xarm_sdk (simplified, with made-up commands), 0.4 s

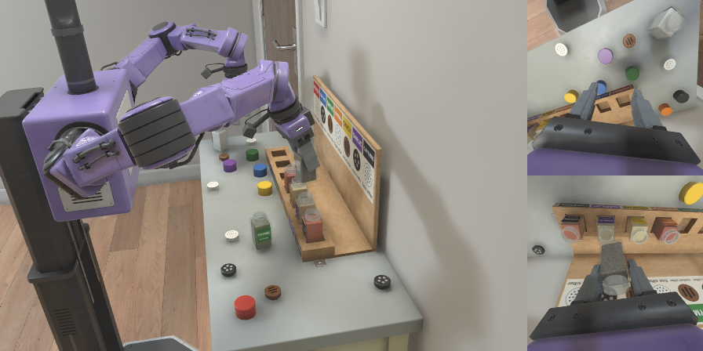R 533 -152 182, 34 9 -94, -24 97 0, 45. L 413 212 163, 0 -1 -100, 51 86 -1, 58. Base. Camera 340 -1089 660, 9 88 -47, 99 -13 -7
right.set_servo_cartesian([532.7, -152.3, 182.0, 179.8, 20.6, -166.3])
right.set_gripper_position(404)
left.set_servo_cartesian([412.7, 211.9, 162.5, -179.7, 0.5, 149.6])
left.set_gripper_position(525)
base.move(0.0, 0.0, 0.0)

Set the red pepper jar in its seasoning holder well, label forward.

right.set_servo_cartesian([529.9, -64.2, 179.1, 179.8, 21.1, -147.6])
right.set_gripper_position(314)
left.set_servo_cartesian([368.0, 306.3, 142.9, -180.2, 0.0, 136.7])
